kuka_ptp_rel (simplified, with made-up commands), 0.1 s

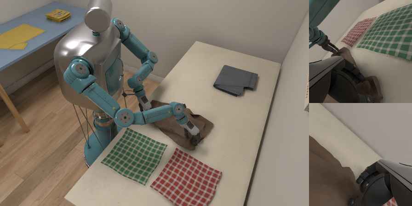R joints 58 15 -57 64 13 -71 67, 645 -172 815, 3 -1 -100, 92 -39 3, 37, tips 15 21 124, 21 73 125, 4 73 125. L joints 50 12 -88 113 12 -82 63, 342 -70 818, 0 0 -100, -85 53 0, 37, tips 15 -21 124, 21 -73 125, 4 -73 125. Torso joints 309. Base. Camera 631 -954 1852, -18 68 -71, 97 26 0

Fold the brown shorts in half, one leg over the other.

R: PTP_REL {A1 0.18, A2 0.21, A3 0.16, A4 0.68, A5 0.20, A6 -0.65, A7 -0.17}
R: GRIP(36.9)
L: PTP_REL {A1 0.27, A2 0.00, A3 0.33, A4 0.54, A5 0.41, A6 -0.58, A7 -0.13}
L: GRIP(36.4)
